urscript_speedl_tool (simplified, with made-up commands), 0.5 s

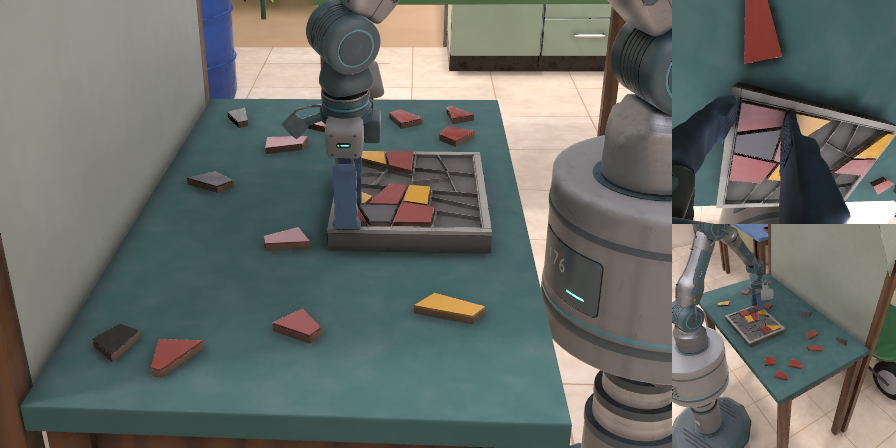R 7 552 1179, 2 98 18, 8 -18 98, 56. Base. Camera 604, -1 45 89, 100 2 0

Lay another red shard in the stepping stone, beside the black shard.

speedl(in_tool([-0.005, -0.002, -0.032, 0.00, -0.01, 0.02]), a=5)
rq_move(96)
set_base([0.000, 0.000, 0.000])
